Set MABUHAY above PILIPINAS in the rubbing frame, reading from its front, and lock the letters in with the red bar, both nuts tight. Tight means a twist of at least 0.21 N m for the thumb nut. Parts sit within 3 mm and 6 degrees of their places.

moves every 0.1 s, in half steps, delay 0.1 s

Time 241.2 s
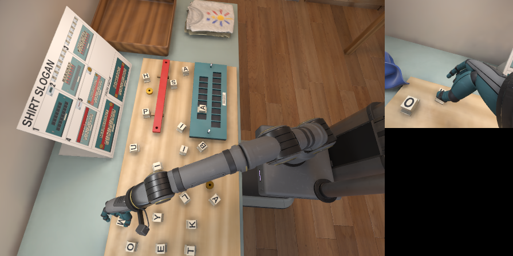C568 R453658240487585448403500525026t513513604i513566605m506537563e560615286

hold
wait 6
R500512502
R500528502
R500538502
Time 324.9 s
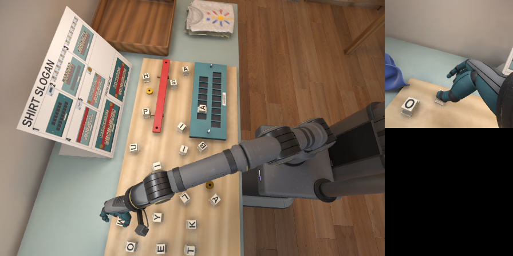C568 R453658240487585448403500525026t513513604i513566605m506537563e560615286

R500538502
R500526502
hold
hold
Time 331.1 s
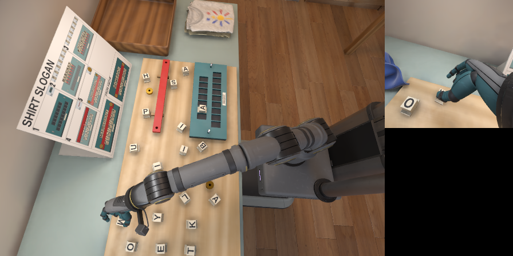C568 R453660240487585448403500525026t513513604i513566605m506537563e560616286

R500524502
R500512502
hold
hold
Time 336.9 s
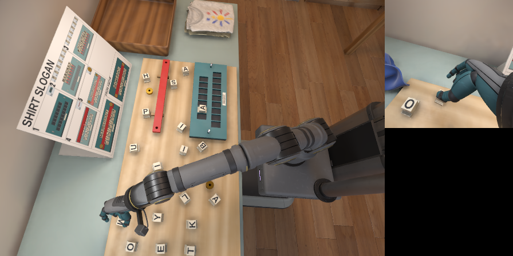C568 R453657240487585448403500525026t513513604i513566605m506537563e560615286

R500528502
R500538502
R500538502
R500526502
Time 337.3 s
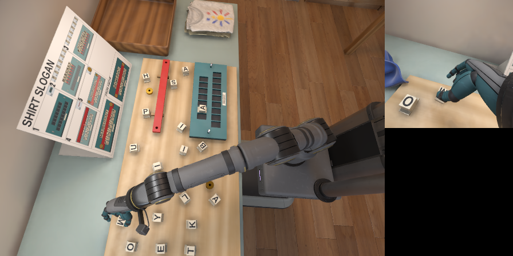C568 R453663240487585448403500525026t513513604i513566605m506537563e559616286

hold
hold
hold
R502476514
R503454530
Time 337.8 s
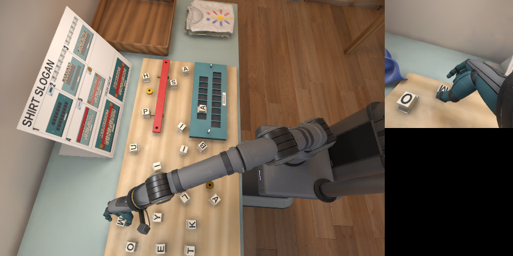C568 R453665240487585448403500525026t513513604i513566605m506537563e559616286

R506450556
R508466572
R508484570
R506492554
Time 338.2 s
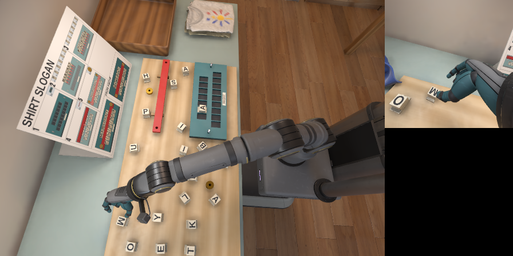C568 R454658250486585448403500525026t513513604i513566605m506537563e562610292

R503496530
hold
hold
hold
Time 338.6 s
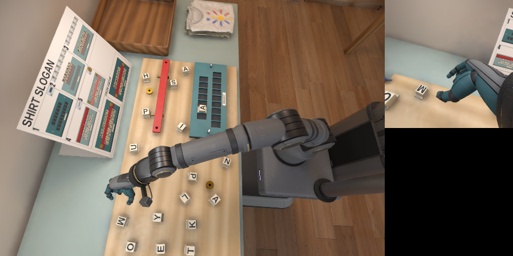C568 R454657255487585448403500525026t513513604i513566605m506537563e562609294

B500501500
B500508500
B500522500
B500538500
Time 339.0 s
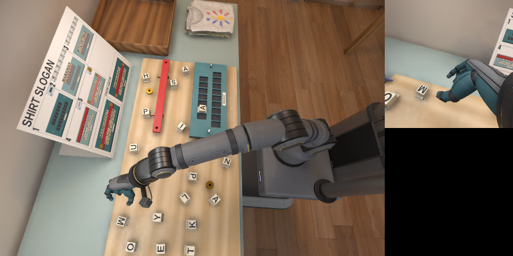C568 R454657252487584448403500525026t513513604i513566605m506537563e562609290

B500550500
B500557499
R500500500 B500559499
B500555500
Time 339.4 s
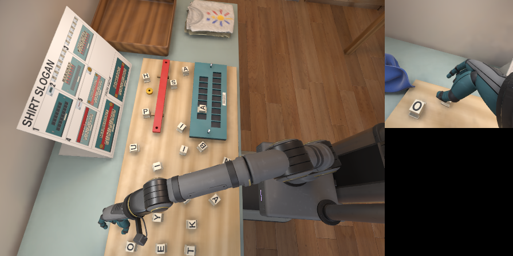C568 R453657230487585448403500525026t513513604i513566605m506537563e560609268

B500546500
B500532500
B500516500
hold
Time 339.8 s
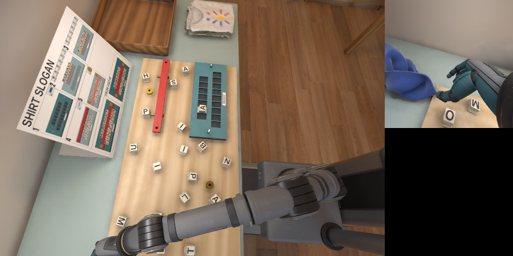C568 R452657215487585449403500525026t513513604i513566605m506537563e560609256

hold
hold
hold
R502500514506500499500
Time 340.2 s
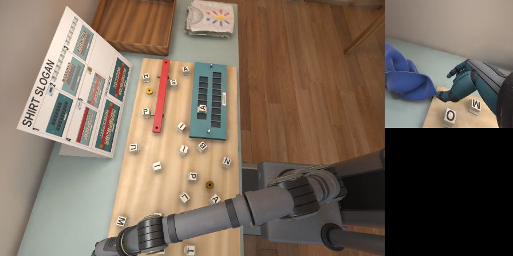C568 R452657216487585448403500525026t513513604i513566605m506537563e559609254

R503500532512500497500
R504508556523500493500
R506516576531500491500
R507524588537500490500
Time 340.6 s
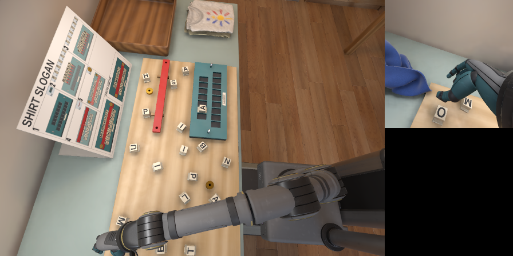C568 R452658222489589456403500525026t513513604i513566605m506537563e560608255

R507526588537500490500
R506528572531500491500
R504528552521500492500
R501518530512500497500
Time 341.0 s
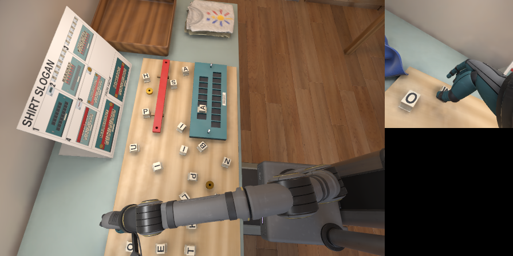C568 R453664238494597477403500525026t513513604i513566605m506537563e559609255

R502508514
R500502504502500500500
hold
hold
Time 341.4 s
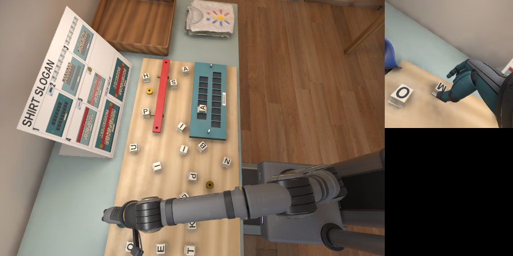C568 R453665240495598480403500525026t513513604i513566605m506537563e559609255

R500516502t500503501i500497500
R500532504t500505501i500495500
R500538504t500505500
R500528504t500505500i500495500
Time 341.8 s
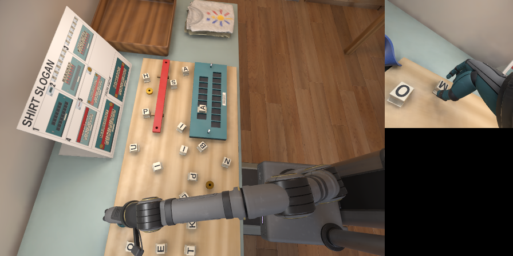C568 R453670240495598480403500525021t513516605i513562605m506537563e558610255

R500514502t500505500i500495500
Ri500495500
Rt500504500i500495500
Rt500505500i500494500
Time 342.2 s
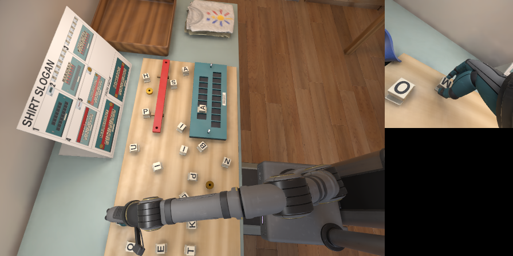C568 R453672240495598480403500525013t513521605i513557606m506537563e558610255

Ri500494500
Rt500503499i500497499
R500494502t500507498i501493498m500500498
R500486502m500500497
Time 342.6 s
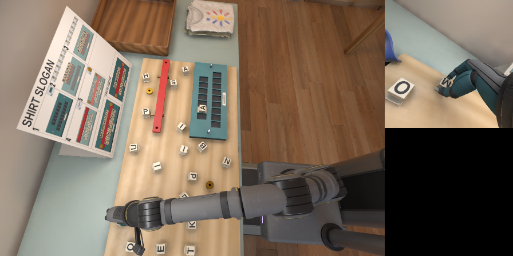C568 R453672240495598480403500525012t513522605i513555606m506537562e558610255

R500468502t500509498i501492498
R502452504m500500497
R514440515m500500497
R527434529
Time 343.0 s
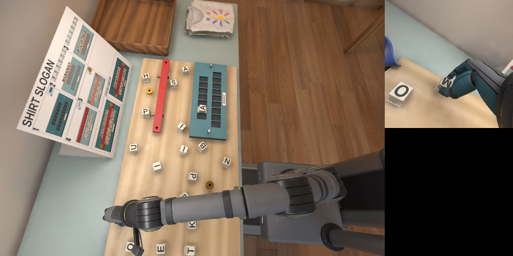C568 R454665241495598480403500525011t513523605i513555606m506537558e560608256

R548432553m500500497
R566436575
R587450597
R601468614m500500498
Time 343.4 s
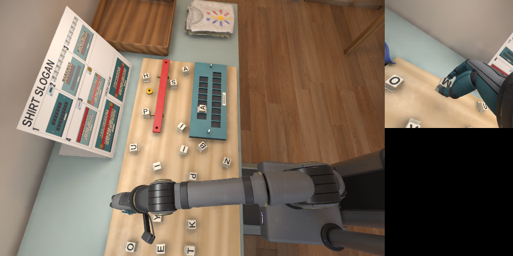C568 R464653253494598480403500525011t513523605i513555606m506537556e571597262

R608486621
R610496623500502498500
R610500621500510498500
R610500621500524498500
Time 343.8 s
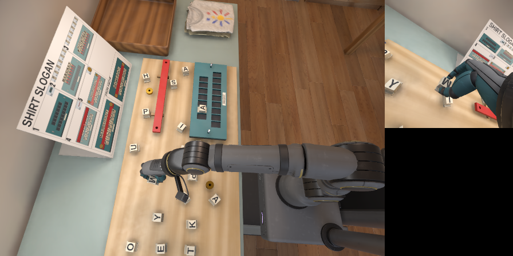C568 R483652275494598480404499527011t513523605i513555606m506537554e587588269

R607500619502544498500
R607500619502562498500
R605500617500580498500
R601500618500594498500
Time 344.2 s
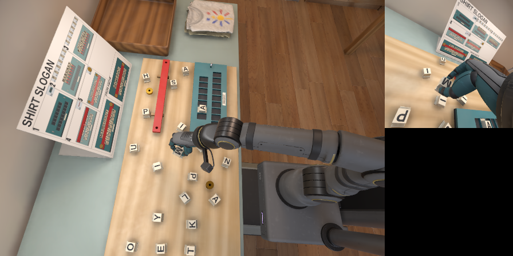C568 R500652294489598482414500552011t513523605i513555606m506537554e599586269

R595500620500604498500
R589500619502608498500
R576500610502608498500
R563500596502608498500
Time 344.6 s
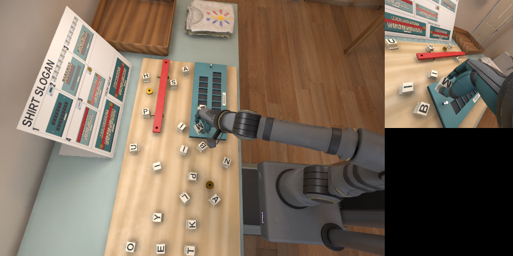C568 R518652317480598492469501595011t513523605i513555606m506537554e607585268

R542500574502608500500
R526500554504608500500
R508500533504608498500
R494500517502606498500
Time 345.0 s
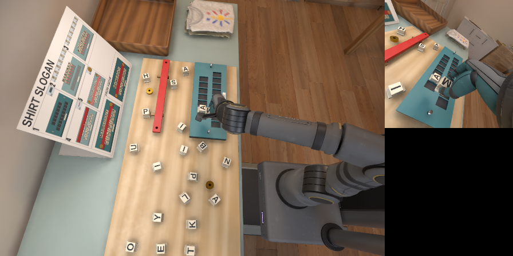C568 R524652329480598507534501594011t513523605i513555606m506537554e597586271

R487504507500606498500
R484510504502606498500
R484520504502606498500
R483526506502604498500
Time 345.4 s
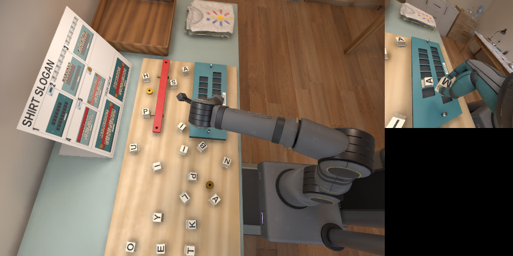C568 R521653330489598518585500553011t513523605i513555606m506537554e577594276

R485530506500594500500
R487532505500580500500
R488532505500560500500
R492530505500542500500
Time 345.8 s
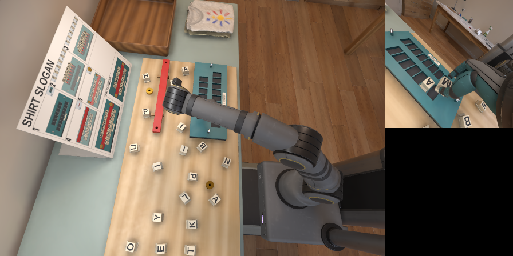C568 R519659331500598521600500504011t513523605i513555606m506537554e563606283

R496520502500524500500
hold
hold
hold
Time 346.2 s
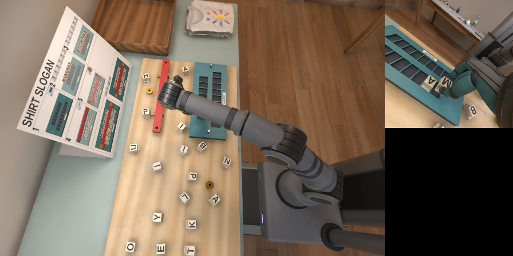C568 R519661331502598521600500493011t513523605i513555606m506537554e561610284

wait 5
R500502500
R500506500498502500500
R500510500
R500512502
R500512502
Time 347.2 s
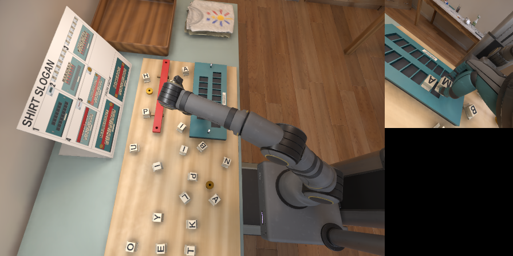C568 R519663331502598520600500492011t513523605i513555606m506537554e560610285

R500512502
R500512500
R500512500
R500512500
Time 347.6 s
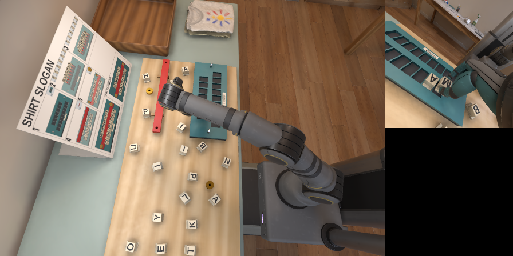C568 R519665331502598520600500492011t513523605i513555606m506537554e560610285

R500514500t502508498
R500514500
R500514500
R500512500
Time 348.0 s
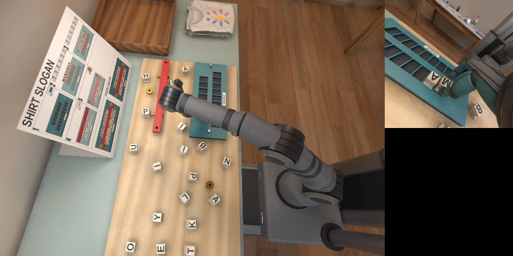C568 R519667331502598520600500492011t514523605i513555606m506537554e560611285

R500512500
hold
hold
hold
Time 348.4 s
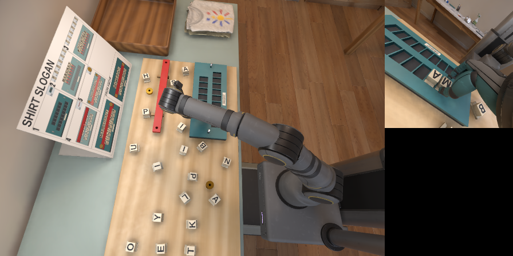C568 R519669331502598520600500492011t514523605i513555606m506537554e559611285

Rt500507498i501493498
R500502500t500503499i500497499
Rt500499500i500501500
Rt500499500
R500496500t500498500i500502500
R500490500t500497500i500503500
R500478500t500495500i500505500
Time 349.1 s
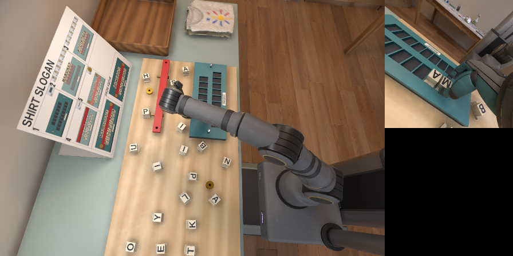C568 R519669331502598520600500492014t513520604i513557605m506537554e560611285

R500462498t500491500i500510500m500499504
R500448482498496500500t499493500i500508500m500500505
R502440462498490500500m500500505
R502442429496482500500m499500505
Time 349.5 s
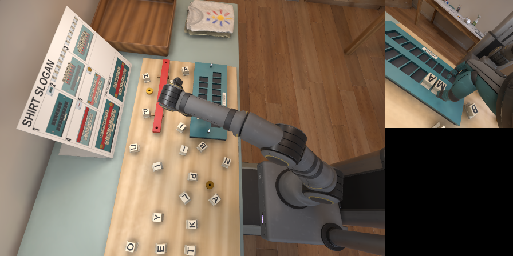C568 R519661328501598519600500495026t513513604i513566606m506537559e561608283

R506450403494476501500
R509468374492468499500e553442448
R513484360490462499500e557446450
R515498356488460497500e555454454
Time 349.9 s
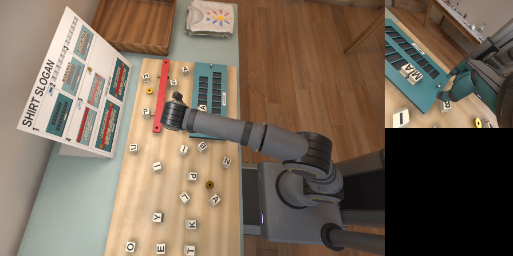C568 R520654308498599515599500513027t513512604i513566605m505536562e570598274

R517504357488460497500
R517514363487458495500
R520522367489458495500
R518528373489458495500
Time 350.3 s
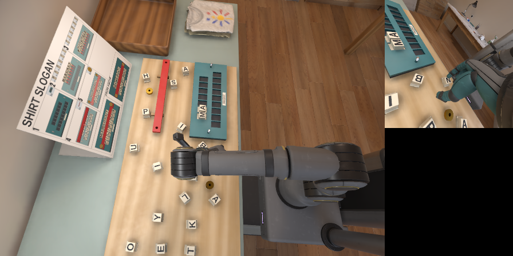C568 R524656283497600508592500538027t513512604i513567605m505536562e579592267

R517530379489460495500
R514530392489464495500
R512530408491468495500
R509530431494476497500
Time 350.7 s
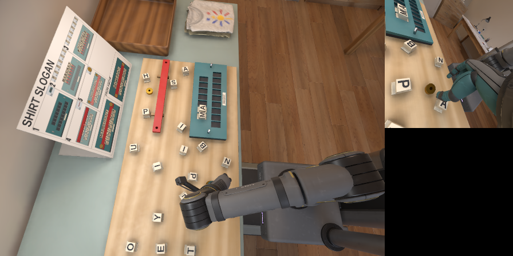C568 R527662262498600502581500559027t513512604i513567605m505536562e581591262

R507528453496484496500
R503520475496492498500
R501510490498496498500
hold
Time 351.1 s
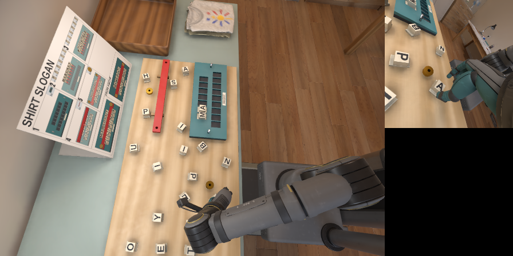C568 R529666256500600500576500565027t513512604i513567605m505536562e580592260

hold
hold
R500514504t500506500i500495500
R502528504
R502534504i500494500
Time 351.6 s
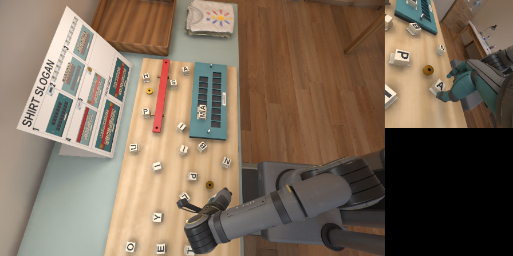C568 R529666256500600500576500565026t513513604i513566606m505536562e580592260

R500526502t500504500i500494500
Rt500504500i500494500
Rt500504500i500494500
Rt500504500i500494500
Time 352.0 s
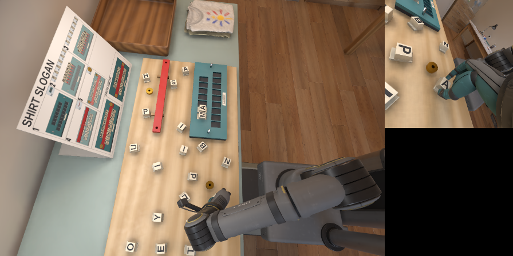C568 R529671256500600500576500565016t513519605i513559606m505536562e578593260

R500500500t500504500i500494500
Rt500501500i500498500
Rt500505499i501494498
R500494502t500507498i501492497m500500497
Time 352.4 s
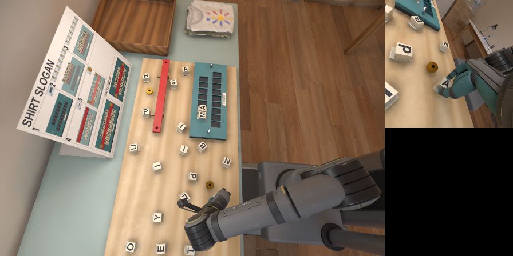C568 R529672256500600500576500565012t513521605i513555606m505536562e578593260

R500486502
R500468502t501509498i501492498
R498454504500498500500m500500497
R494442523500490500500t501508498
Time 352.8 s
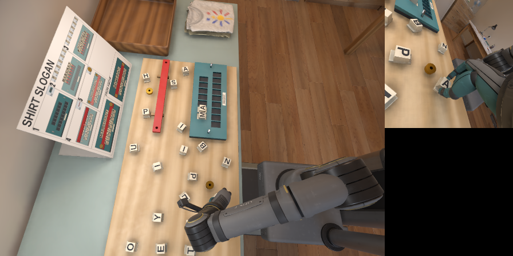C568 R529667256500600500576500565011t513521604i513554605m505536559e580592260

R491436547500478500500
R487434586500462500500m500500497
R480436617500444500500
R474452648500428500500
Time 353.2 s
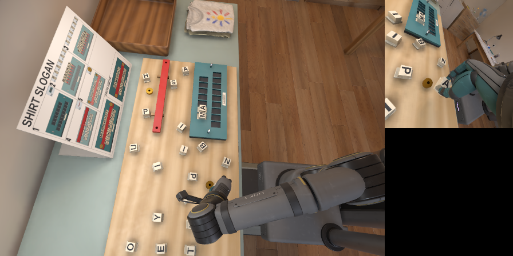C568 R526656269500600499561501579011t513522604i513554605m505537555e586589263

R470472666500414500500
R469488674502408502500
R468496672502404502500
R469498664502404502500
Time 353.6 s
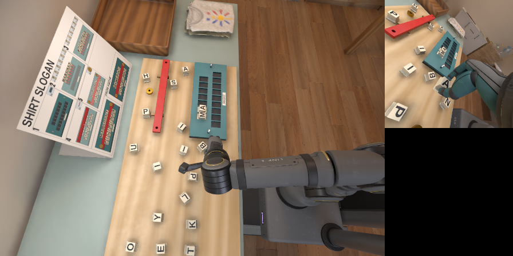C568 R520652298500600499511501599011t513522604i513554605m505537555e596586267

R473500656500404502500
R478500647500406502500
R483502641500408502500
R488502632502412504500
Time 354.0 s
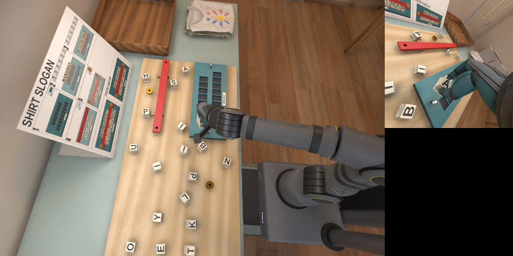C568 R516652325502600498454503589011t513522604i513554605m505537555e598586271

R495506623502418504500
R501510621502422504500e473518567
R509518622500420504500e476528593
R517524623500418504500e482540615
